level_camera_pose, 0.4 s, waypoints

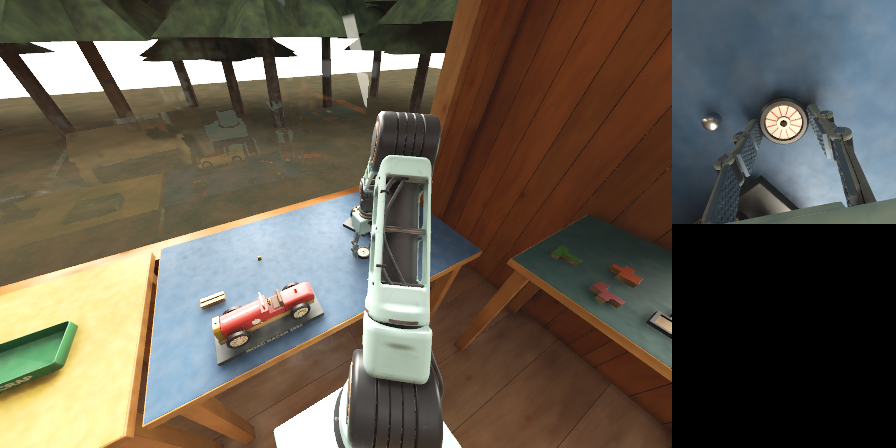R 109 653 606, 0 100 1, -89 0 -45, 61. Base. Camera 677, 0 65 76, 100 0 0
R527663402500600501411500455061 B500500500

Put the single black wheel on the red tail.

R527662402500600501410500455050
